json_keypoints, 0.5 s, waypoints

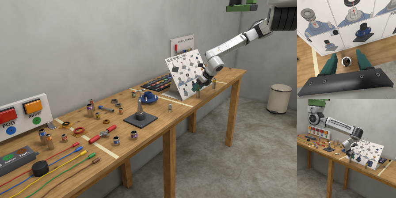R 798 -63 69, 58 2 -82, 3 -100 0, 59. Base. Camera -13 999 567, 72 -57 -40, -63 -77 -5
{"arm": {"points": [728.3, -65.0, 166.7, 796.4, -23.3, 68.7, 798.7, -102.3, 68.7]}, "base": [0.0, 0.0, 0.000]}

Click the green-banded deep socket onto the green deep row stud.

{"arm": {"points": [728.0, -65.2, 160.8, 796.7, -52.9, 62.7, 797.3, -72.9, 62.7]}}
